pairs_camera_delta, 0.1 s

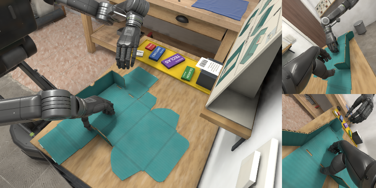R -157 91 680, 10 69 72, 50 -66 57, 69, tips 19 3 125, 20 87 126, 4 88 125, -12 89 122, -27 89 109. L -70 -122 731, -10 84 53, 22 -50 84, 36, tips 16 -21 124, 21 -72 126, 4 -72 125, -12 -72 122, -27 -74 109. Base. Camera 611, 7 -63 -77

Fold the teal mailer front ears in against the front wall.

R: position x=-2 y=+2 z=+16 rotation rx=-0.1 ry=-4.3 rz=-3.8 grip=-15 thumb thumb_x=+2 thumb_y=+6 thumb_z=+0 index index_x=+2 index_y=+2 index_z=+0 middle middle_x=+0 middle_y=+0 middle_z=+0 ring ring_x=+0 ring_y=+0 ring_z=+0 little little_x=+0 little_y=+2 little_z=+0 | L: position x=+21 y=-6 z=+16 rotation rx=-1.4 ry=-0.9 rz=-1.5 grip=-7 thumb thumb_x=+0 thumb_y=-4 thumb_z=-1 index index_x=+0 index_y=+1 index_z=+0 middle middle_x=+0 middle_y=+1 middle_z=+0 ring ring_x=+0 ring_y=-1 ring_z=+0 little little_x=+0 little_y=+0 little_z=+0 | base forward=+0 left=+0 turn_left=+0.0
